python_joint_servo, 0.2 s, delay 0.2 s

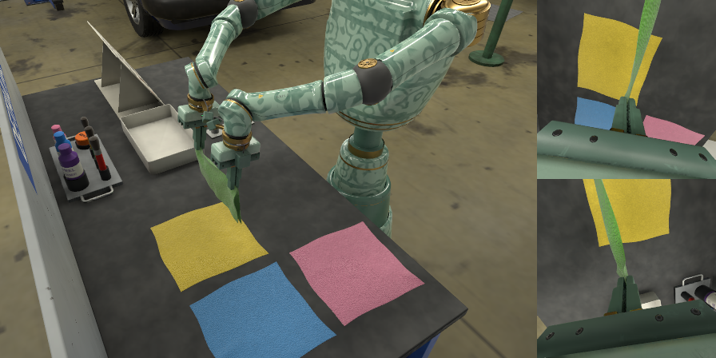R joints 80 9 -97 51 104 -84 -20, 591 -93 199, 14 -1 -99, 99 -1 14, 3. L joints 81 10 -99 50 107 -83 -23, 592 105 198, 13 0 -99, -99 1 -13, 2. Torso joints 482. Base. Camera 952 812 885, -42 -64 -65, -84 55 0
right.servo_j([1.401, 0.162, -1.688, 0.895, 1.816, -1.458, -0.356])
right.gripper.move(0.003)
left.servo_j([1.417, 0.168, -1.727, 0.877, 1.866, -1.441, -0.410])
left.gripper.move(0.002)
torso.move(0.482)
base.move(0.000, 0.000, 0.000)

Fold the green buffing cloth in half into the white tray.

right.servo_j([1.401, 0.164, -1.688, 0.895, 1.816, -1.457, -0.358])
right.gripper.move(0.005)
left.servo_j([1.417, 0.166, -1.727, 0.875, 1.865, -1.441, -0.409])
left.gripper.move(0.000)
base.move(0.017, -0.101, -0.003)
